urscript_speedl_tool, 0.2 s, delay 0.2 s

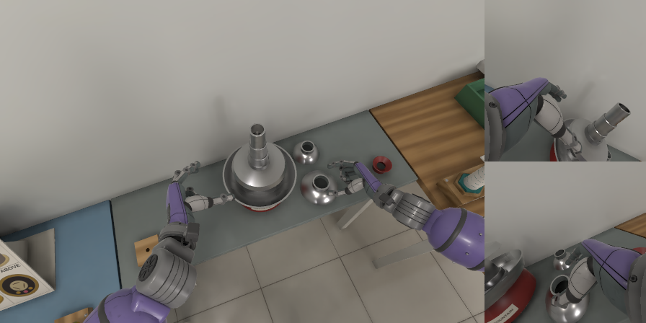R 205 753 325, -81 57 14, 17 0 99, 47, tips 15 4 125, 15 89 126, 7 44 74, -10 40 66. L -109 537 232, 58 53 62, 74 -3 -67, 93, tips 15 7 124, 24 -101 125, 7 -101 125, -10 -40 66. Base. Camera 825, -7 88 46, 100 8 0

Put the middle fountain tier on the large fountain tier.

speedl(in_tool([-0.025, 0.000, 0.061, -0.01, 0.00, 0.01]), a=5) # right
rq_move(164) # right
set_thumb([0.001, 0.033, 0.000]) # right
set_index([0.000, -0.032, 0.000]) # right
set_middle([0.000, 0.000, 0.000]) # right
set_ring([0.000, 0.000, 0.000]) # right
speedl(in_tool([0.000, 0.000, 0.000, 0.00, 0.00, 0.00]), a=5) # left
rq_move(6) # left
set_thumb([0.000, 0.000, 0.000]) # left
set_index([0.000, 0.000, 0.000]) # left
set_middle([0.000, 0.000, 0.000]) # left
set_ring([0.000, 0.000, 0.000]) # left
set_base([0.000, 0.000, 0.00])
